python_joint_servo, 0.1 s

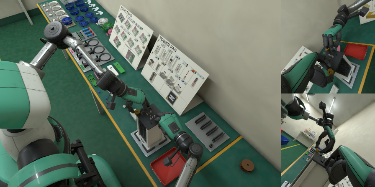R joints 74 64 -73 90 164 -64 -92, 482 -142 240, 0 71 -70, 0 70 71, 0, tips 21 44 80, 17 48 124, 6 43 75, -10 40 66, -22 39 59. L joints 121 28 -101 115 76 -61 64, 437 -60 258, 0 -1 -100, -85 53 -1, 25, tips 15 -27 124, 24 -66 125, 6 -67 125, -10 -43 56, -22 -42 51. Torso joints 248. Base. Camera 214 -475 985, 31 53 -79, 84 -55 -4
right.servo_j([1.283, 1.111, -1.282, 1.577, 2.859, -1.116, -1.600])
right.gripper.move(0.000)
right.move_thumb(0.021, 0.044, 0.080)
right.move_index(0.017, 0.048, 0.124)
right.move_middle(0.006, 0.043, 0.075)
right.move_ring(-0.010, 0.040, 0.066)
right.move_little(-0.022, 0.039, 0.059)
left.servo_j([2.106, 0.480, -1.766, 2.010, 1.331, -1.058, 1.111])
left.gripper.move(0.025)
left.move_thumb(0.015, -0.027, 0.124)
left.move_index(0.024, -0.066, 0.125)
left.move_middle(0.006, -0.067, 0.125)
left.move_ring(-0.010, -0.043, 0.056)
left.move_little(-0.022, -0.042, 0.051)
torso.move(0.248)
base.move(0.000, 0.000, 0.000)

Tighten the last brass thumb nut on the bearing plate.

right.servo_j([1.278, 1.107, -1.287, 1.571, 2.854, -1.117, -1.605])
right.move_thumb(0.021, 0.044, 0.081)
right.move_index(0.019, 0.037, 0.119)
left.servo_j([2.155, 0.324, -1.780, 1.971, 1.295, -1.339, 1.626])
left.gripper.move(0.023)
left.move_thumb(0.016, -0.029, 0.123)
left.move_index(0.024, -0.067, 0.125)
left.move_little(-0.021, -0.041, 0.052)
